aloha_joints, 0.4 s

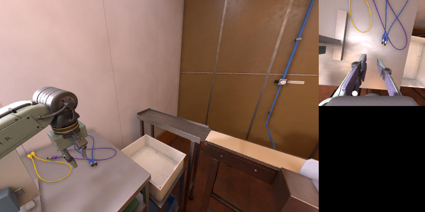R joints -75 109 61 107 -107 -103 -77, 661 133 1029, 20 7 -98, 61 -79 7, 29. Torso joints 582. Base. Head -22 19. Camera 244 -37 1353, 87 -36 -33, -38 -92 0
[-1.317, 1.902, 1.070, 1.872, -1.875, -1.799, -1.340, 0.24, 0.582, 0.000, 0.000, 0.000, -0.391, 0.338]

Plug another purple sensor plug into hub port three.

[-1.319, 1.902, 1.068, 1.873, -1.876, -1.800, -1.339, 0.24, 0.582, 0.088, -0.070, -0.002, -0.391, 0.338]
